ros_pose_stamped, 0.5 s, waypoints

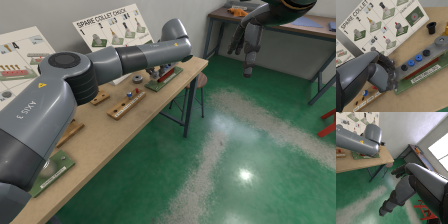R 498 -156 271, 0 0 -100, 100 0 0, 96, tips 17 -13 122, 29 106 123, 6 107 125, -18 107 121. L 733 101 79, 0 0 -100, -50 -86 0, 34, tips 16 -23 123, 26 -73 125, 6 -75 125, -13 -40 67. Base. Camera 129 7 452, 69 4 -73, 7 -100 0
right_pose: {position: {x: 0.4984, y: -0.1559, z: 0.2707}, orientation: {x: 0.706, y: 0.708, z: -0.001, w: 0.000}}
right_gripper: {position: 0.0960}
right_thumb: {thumb_x: 0.0168, thumb_y: -0.0127, thumb_z: 0.1219}
right_index: {index_x: 0.0291, index_y: 0.1060, index_z: 0.1235}
right_middle: {middle_x: 0.0056, middle_y: 0.1070, middle_z: 0.1246}
right_ring: {ring_x: -0.0180, ring_y: 0.1068, ring_z: 0.1211}
left_pose: {position: {x: 0.7332, y: 0.1013, z: 0.0790}, orientation: {x: 0.965, y: -0.261, z: 0.002, w: 0.002}}
left_gripper: {position: 0.0340}
left_thumb: {thumb_x: 0.0162, thumb_y: -0.0235, thumb_z: 0.1233}
left_index: {index_x: 0.0259, index_y: -0.0734, index_z: 0.1248}
left_middle: {middle_x: 0.0056, middle_y: -0.0745, middle_z: 0.1252}
left_ring: {ring_x: -0.0131, ring_y: -0.0403, ring_z: 0.0669}
base: {forward: 0.0000, left: 0.0000, turn_left: 0.000}

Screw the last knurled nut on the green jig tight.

right_pose: {position: {x: 0.4983, y: -0.1586, z: 0.2699}, orientation: {x: 0.706, y: 0.708, z: 0.000, w: -0.001}}
left_pose: {position: {x: 0.7269, y: 0.1335, z: 0.0791}, orientation: {x: 0.964, y: -0.266, z: 0.005, w: 0.003}}
left_gripper: {position: 0.0313}
left_thumb: {thumb_x: 0.0171, thumb_y: -0.0225, thumb_z: 0.1233}
left_index: {index_x: 0.0252, index_y: -0.0703, index_z: 0.1243}
left_middle: {middle_x: 0.0056, middle_y: -0.0702, middle_z: 0.1242}
left_ring: {ring_x: -0.0132, ring_y: -0.0403, ring_z: 0.0665}
base: {forward: 0.0002, left: 0.0000, turn_left: -0.007}
